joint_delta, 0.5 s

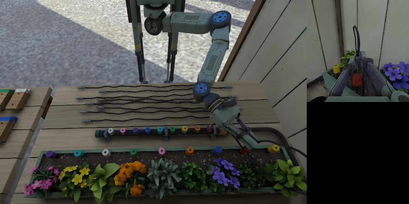R joints -64 105 105 94 -5 -60 72, 947 301 206, 85 53 0, 53 -85 0, 12. Torso joints 595. Base. Camera 1123 -18 716, -56 -1 -83, 1 100 -2

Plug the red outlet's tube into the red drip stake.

R503497502494503502499488 B500500500
